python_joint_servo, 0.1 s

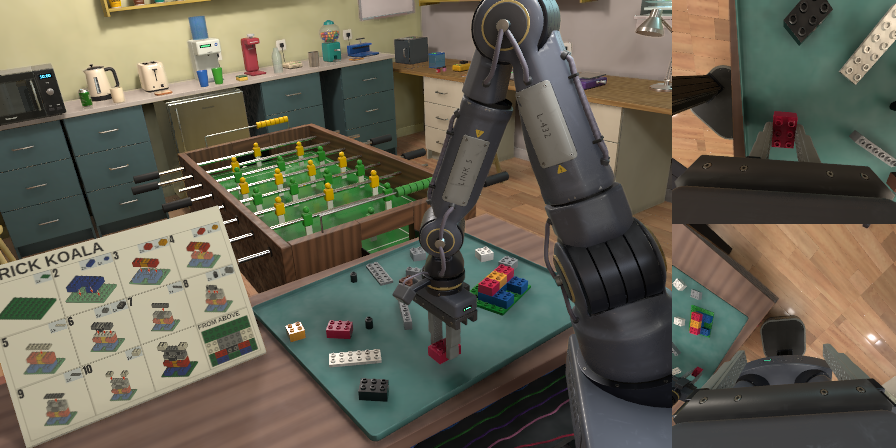R joints 92 -42 96 81 22 95 8, 376 -34 381, 0 0 -100, 0 -100 0, 110. L joints 11 12 -65 138 19 18 45, 131 428 48, 0 0 -100, 68 73 0, 30. Torso joints 571. Base. Camera -637 341 642, 86 29 -41, 28 -96 -10
right.servo_j([1.601, -0.728, 1.684, 1.418, 0.375, 1.660, 0.133])
right.gripper.move(0.110)
left.servo_j([0.197, 0.213, -1.140, 2.403, 0.339, 0.320, 0.787])
left.gripper.move(0.030)
torso.move(0.571)
base.move(0.000, 0.000, 0.000)

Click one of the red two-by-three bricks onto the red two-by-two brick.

right.servo_j([1.601, -0.729, 1.685, 1.417, 0.376, 1.661, 0.134])
left.servo_j([-0.088, 0.199, -1.232, 2.392, 0.098, 0.370, 1.047])
left.gripper.move(0.000)
